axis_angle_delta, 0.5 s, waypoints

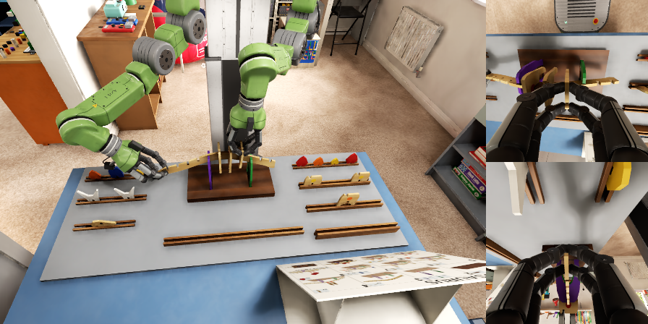R 456 -291 85, 0 65 -76, -100 0 0, 0, tips 18 -5 145, 18 4 145, -18 7 146, -18 -8 146. L 461 -39 181, 0 -10 -99, 2 99 -10, 0, tips 19 7 145, 18 -8 145, -18 -7 145, -18 8 145. Base. Camera 987 -115 698, -67 10 -74, 11 99 4

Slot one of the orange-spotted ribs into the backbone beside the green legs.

right position: 0.0 0.0 0.0; rotation: 0.05 0.07 -1.00 0.1; thumb: 0.0 2.4 -1.4; index: 0.0 -3.3 -2.4; middle: 0.0 -3.7 -2.6; ring: 0.0 3.5 -2.3
left position: -0.1 0.0 -0.8; rotation: 0.16 0.96 0.20 0.1; thumb: 0.0 -2.3 -1.4; index: 0.0 3.5 -2.4; middle: 0.0 3.6 -2.6; ring: 0.0 -3.5 -2.4
base: 0.0 0.0 0.0
